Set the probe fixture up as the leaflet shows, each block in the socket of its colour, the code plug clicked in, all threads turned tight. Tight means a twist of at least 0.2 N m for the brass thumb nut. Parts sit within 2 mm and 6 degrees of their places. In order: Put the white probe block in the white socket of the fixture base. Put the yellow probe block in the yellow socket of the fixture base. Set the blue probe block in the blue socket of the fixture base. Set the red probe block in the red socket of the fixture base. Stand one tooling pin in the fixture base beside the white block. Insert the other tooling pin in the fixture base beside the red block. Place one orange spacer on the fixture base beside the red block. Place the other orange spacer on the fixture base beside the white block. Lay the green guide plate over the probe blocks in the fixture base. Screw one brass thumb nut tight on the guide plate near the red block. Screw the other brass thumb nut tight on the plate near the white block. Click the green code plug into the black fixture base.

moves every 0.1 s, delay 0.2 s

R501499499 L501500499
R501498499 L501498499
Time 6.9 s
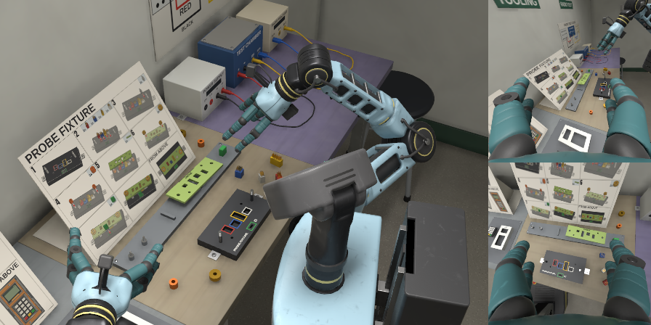C541 R503703510434575508527513595112t519434631i519566631m481566631r481434631e595714506 L451684406502518598597524494112t519566631i519434631m481434631r481566631e458746327

R501493499e500494500 L501494499e500494500
R501487499e500488500 L501487499e500488500
R501480499e500480500 L501480499e501480500
R501473499e500474500 L501473499e500474500
R501467499e498469502 L501467499e498468500
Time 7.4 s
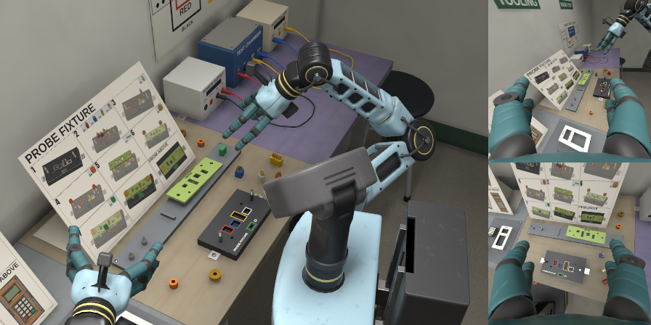C541 R503702510434575508527513595112t519434631i519566631m481566631r481434631e595712506 L451682406502518598597524494112t519566631i519434631m481434631r481566631e457744327

R501465499e497468503 L501465499e497466501
R501467499e498470502 L501467499e498468500
R501469499e499471501 L501469499e499470500
R501470499e500472500 L502471499e500472500
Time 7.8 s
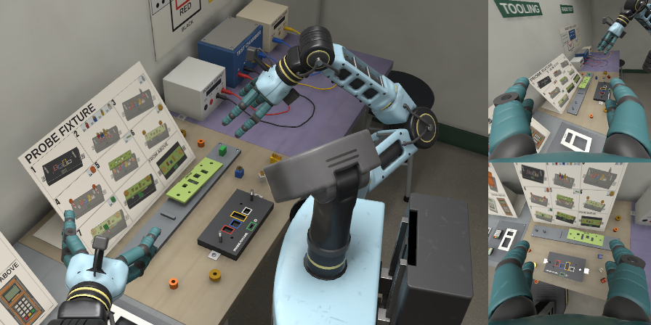C541 R503692510434575508527513595112t519434631i519566631m481566631r481434631e595703506 L451673406502518598597524494112t519566631i519434631m481434631r481566631e457735327

R501471499e500472500 L502471499e500472500
R501472499e501472499 L501473499e501473500
R501471499e500472499 L501471499e500472500
R501472499e501472499 L501472499e501473500
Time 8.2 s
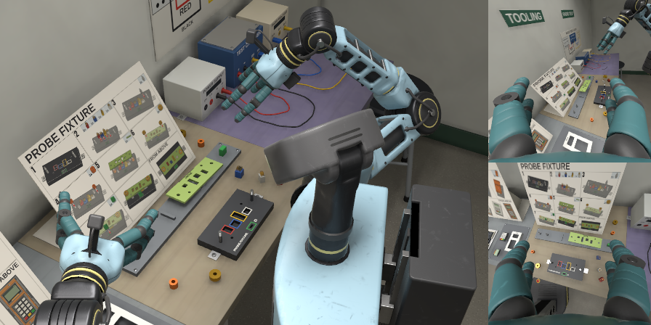C541 R503682510434575508527513595112t519434631i519566631m481566631r481434631e594694507 L451663406502518598597524494112t519566631i519434631m481434631r481566631e457725327

R501471499e501472499 L501471499e500472500
R501472499e501473499 L501472499e501473500
R501471499e500472500 L501471499e500472500
R501471499e500472500 L501471498e500472500
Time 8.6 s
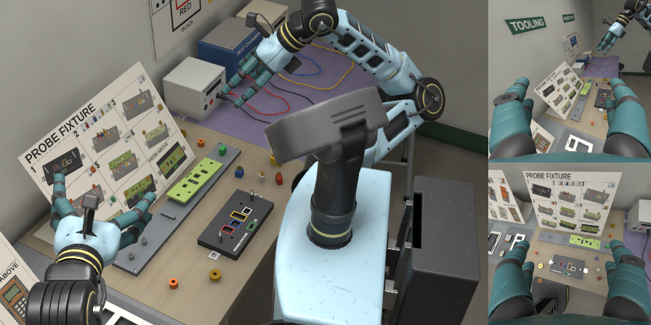C541 R503673510434575508527513595112t519434631i519566631m481566631r481434631e595684507 L451654406502518598597524494112t519566631i519434631m481434631r481566631e457716327

R501471499e500472500 L502471498e500472500
R501473499e501473499 L502473499e501474499
R501477499e503475497 L502477499e503477499
R502484499e504481496 L501484499e503484499
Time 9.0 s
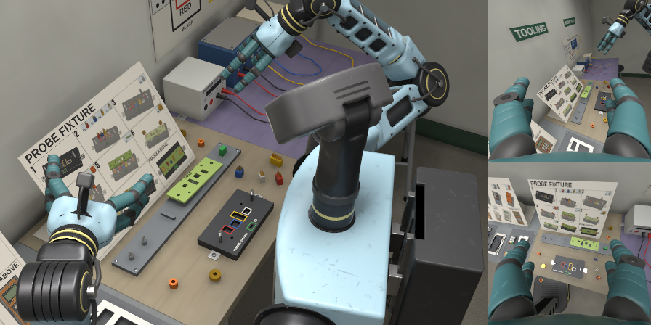C541 R503664510434575508527513595112t519434631i519566631m481566631r481434631e595675507 L451645406502518598597524494112t519566631i519434631m481434631r481566631e457707327

hold
R501495498
hold
R501498499
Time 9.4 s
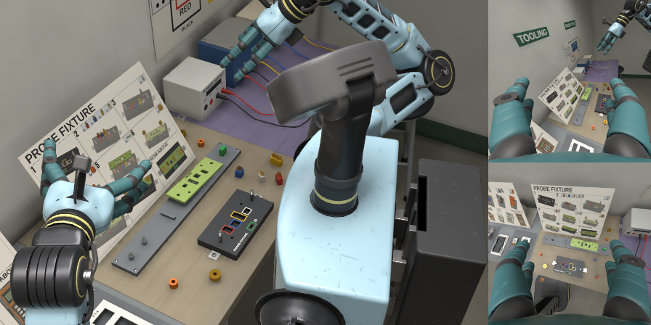C541 R503658510434575508527513595112t519434631i519566631m481566631r481434631e596668505 L451639406502518598597524494112t519566631i519434631m481434631r481566631e458701327

hold
hold
B500499500
R501499499 B498495498
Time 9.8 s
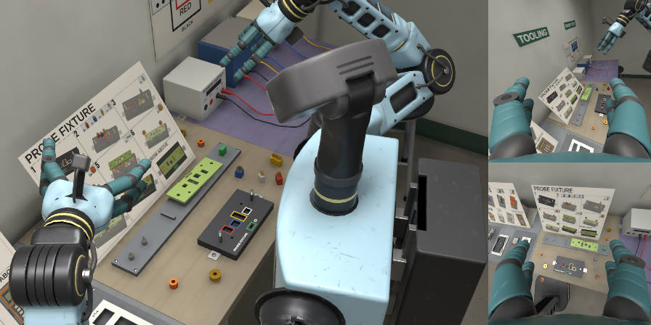C541 R503658510434575508527513595112t519434631i519566631m481566631r481434631e595668506 L451639406502518598597524494112t519566631i519434631m481434631r481566631e458700327

B496487494
B493478491
B490470488
B487462484
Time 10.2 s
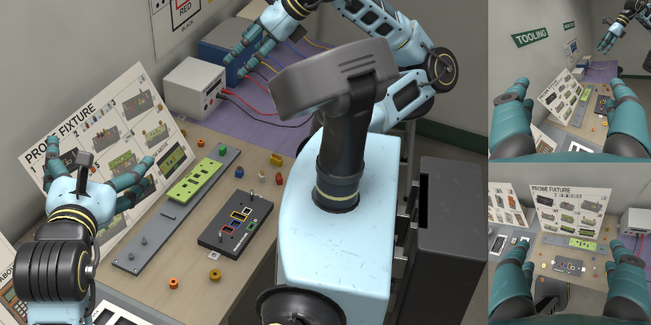C541 R507657514435575510529513595112t519434631i519566631m481566631r481434631e600668510 L453639411504518598597523492112t519566631i519434631m481434631r481566631e459700333

B485455481
B483450479
B481445477
B480441476
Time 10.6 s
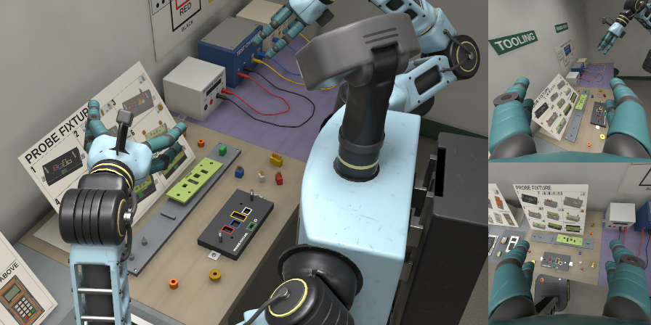C541 R525658534435575513534513593112t519434631i519566631m481566631r481434631e617668523 L466639434509518598596524487112t519566631i519434631m481434631r481566631e467700355

B479439475
B479438474
B479438474
B479440474
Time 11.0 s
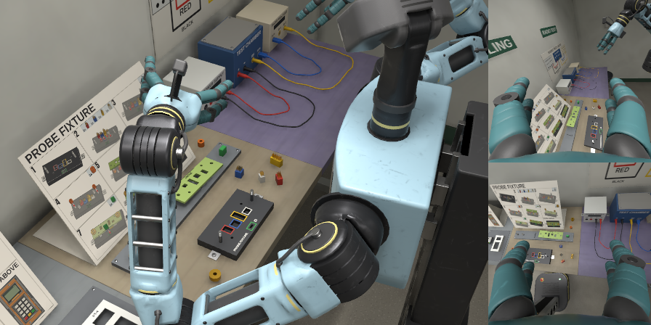C541 R548658556436575517540513591112t519434631i519566631m481566631r481434631e636668537 L482639460516518597595524480112t519566631i519434631m481434631r481566631e476700377

B480442475
B482446477
B484451480
B486457482
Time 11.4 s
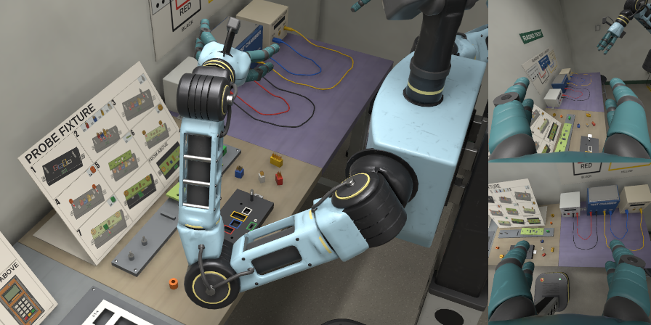C541 R576658579437575522547513587112t519434631i519566631m481566631r481434631e662668553 L503639489523518596593524473112t519566631i519434631m481434631r481566631e490700407

B488464485
B490472488
B493480492
B496488495
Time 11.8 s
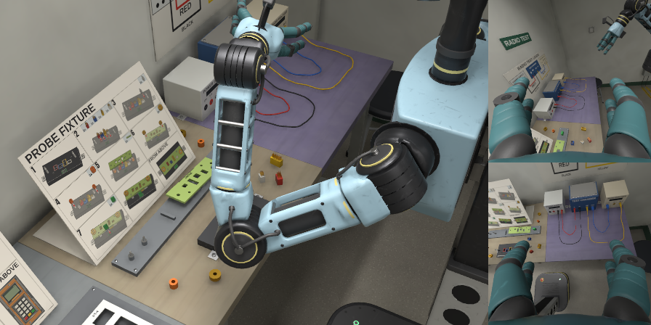C541 R595658593439575525551513585112t519434631i519566631m481566631r481434631e681668563 L518639507528518594592524468112t519566631i519434631m481434631r481566631e502701427

hold
hold
hold
L501499499
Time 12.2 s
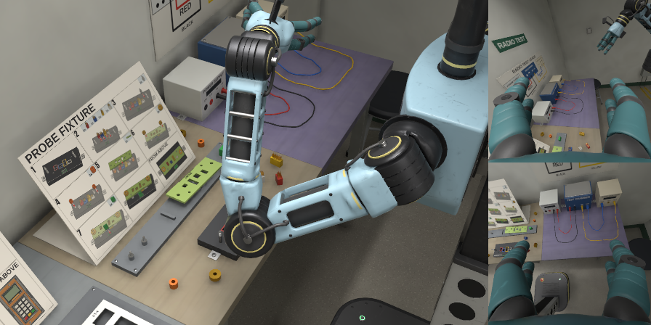C541 R600658596439575526553513584112t519434631i519566631m481566631r481434631e688668566 L521639511529518594591524467112t519566631i519434631m481434631r481566631e506701433

hold
hold
hold
hold
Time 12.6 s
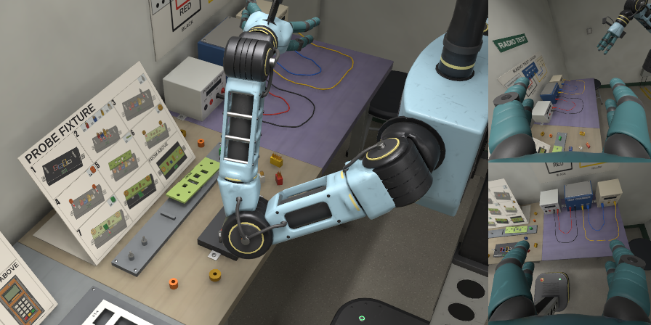C541 R600658596439575526553513584112t519434631i519566631m481566631r481434631e688668566 L521639510529518594591524467112t519566631i519434631m481434631r481566631e505700433

R498501497t500503500i500497500m500497500r500503500
R497503496t500512500i500488500m500488500r500512500
hold
Rt500511500i500489500m500489500r500511500
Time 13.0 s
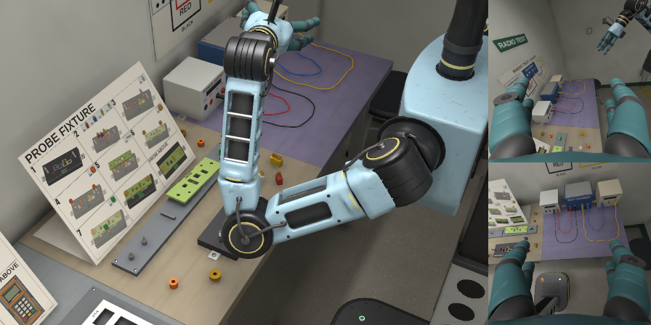C541 R599658596439575526553513584108t519438631i519562632m481562632r481438632e688668566 L521639510529518594591524467112t519566631i519434631m481434631r481566631e505700433

Rt500511499i500490499m500490499r500510499
Rt500511500i500489500m500489500r500511500
Rt500511500i500489500m500489500r500511500
Rt500512500i500488500m500488500r500512500
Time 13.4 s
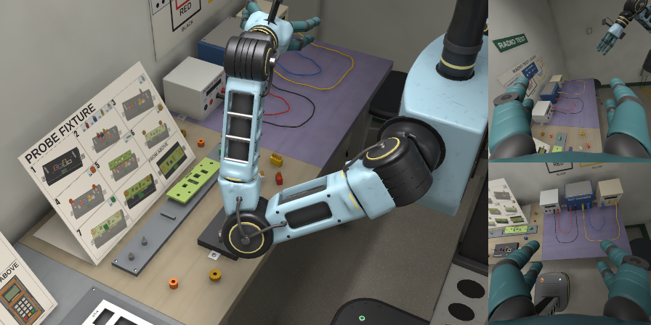C541 R599659596439575526553513584083t519451631i519550631m481550631r481450631e688668566 L521639510529518594591524467112t519566631i519434631m481434631r481566631e505700433

Rt500512500i500489500m500489500r500511500
R501499498t500512500i500489500m500489500r500511500
R501499497t500512500i500488500m500488500r500512500
Rt500511500i500488500m500488500r500512500
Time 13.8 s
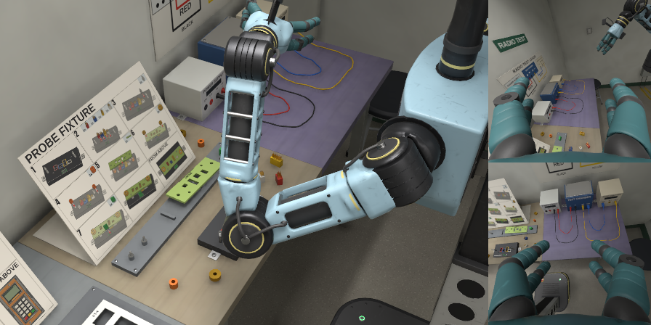C541 R599659596439575526553513584056t519465631i519538631m481538631r481462631e688668566 L521639510529518594591524467112t519566631i519434631m481434631r481566631e505700433

Rt500505500i500489500m500489500r500511500
Rt500504500i500494500m500494500r500506500
Ri500498499m500498499r500502499
Rt500508498i500491497m500491497r500509497
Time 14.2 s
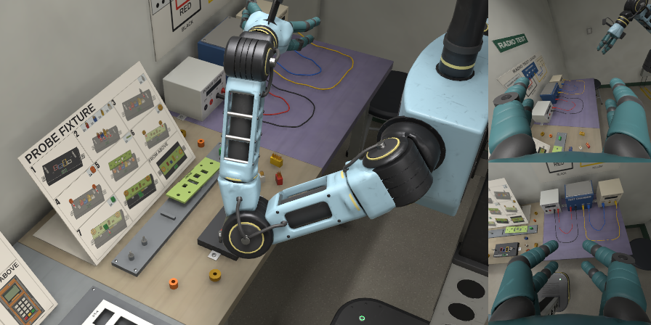C541 R599659595439575526553513584033t519476631i519525631m481525631r481475631e688668566 L521639510529518594591524467112t519566631i519434631m481434631r481566631e505700433

Rt500501499i500498499m500498499r500502499
R500499498t500504498i500492498m500492498r500508498
R494500497498499501500t500497501i500502501m500502501r500498501
R483501494494497503500
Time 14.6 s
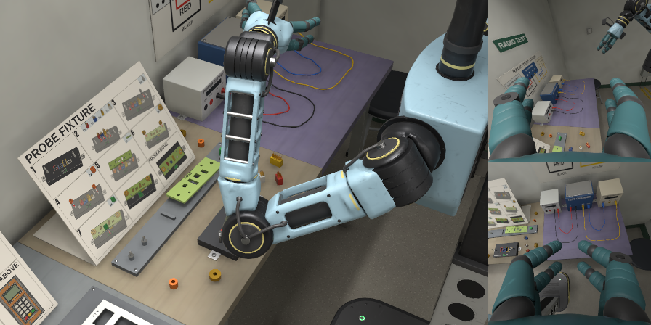C541 R599659595439575526553513584023t519481630i519520630m481520630r481480630e688668566 L521639510529518594591524467112t519566631i519434631m481434631r481566631e505700433

R469503489488496505500
R454506483481494507500
R440509474472493509500
R429513465463493509500
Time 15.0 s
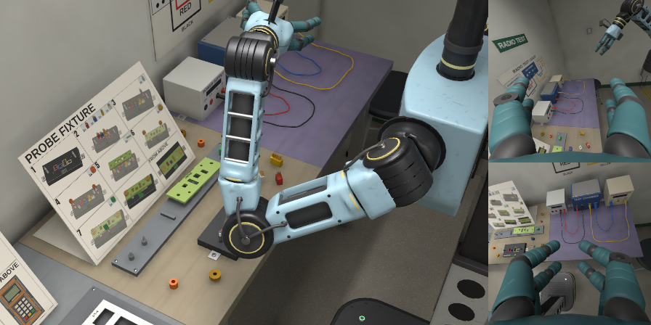C541 R592659593436575518550522584026t519479631i519521631m481521631r481479631e686667569 L521639510529518594591524467112t519566631i519434631m481434631r481566631e505700433

R421517454453494508500
R416521444443496504500
R414524434433500499500
R415526428423504492500
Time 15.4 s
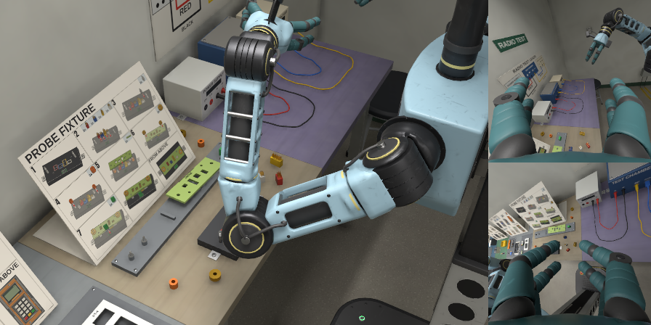C541 R569664582429569483540559570027t519479631i519521631m481522631r481479631e676663582 L521639510529518594591524467112t519566631i519434631m481434631r481566631e505700433

R417526423411510482500
R418523426397518469500e425540530
R420520439386525454500e428552519
R424520461380529442500e438558507
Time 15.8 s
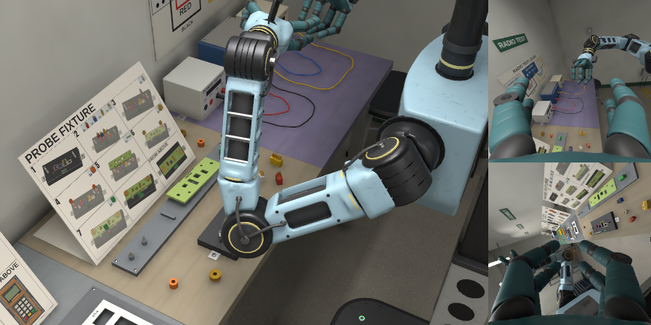C541 R540671558432539437550587500027t519479631i519522631m481522631r481478631e655666598 L521639511529518594591524467112t519566631i519434631m481434631r481566631e505700433

R431526484380529435500e450558497
R439540500382529431500
R448557508386528430500e468551486
R459575508391527431500e474549482
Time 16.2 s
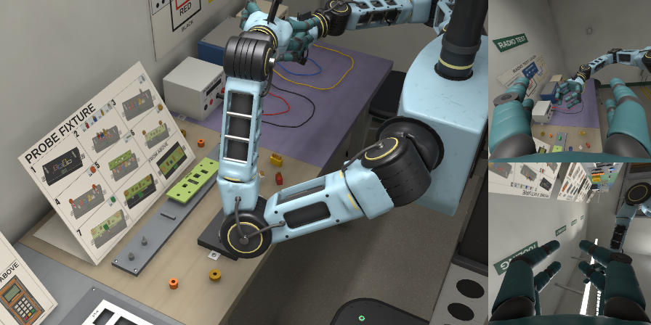C541 R513678547418492443555464425027t519479631i519522631m481522631r481478631e631687603 L521639510529518594591524467112t519566631i519434631m481434631r481566631e505700433

R472588502397528434500e478545480
R487596494405529437500e482542478
R501597484414529440500e486538478
R513593475425528444500e489534478
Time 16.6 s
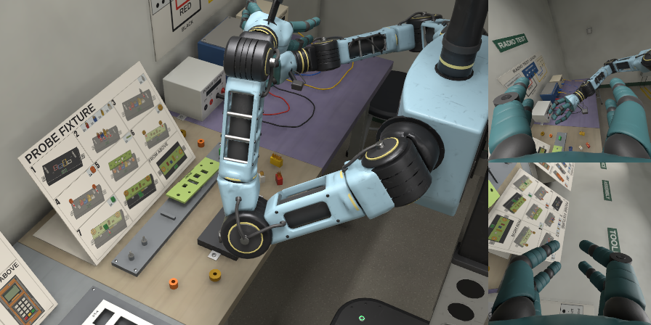C541 R501704549404510473486402513027t519479631i519522631m481522631r481478631e623701597 L521639510529518594591524467112t519566631i519434631m481434631r481566631e505700433

R522584469436527449500e491529479
R527571467448524454500e492524480
R528557468459520461500e494520483
R525543473470516469500e495515486
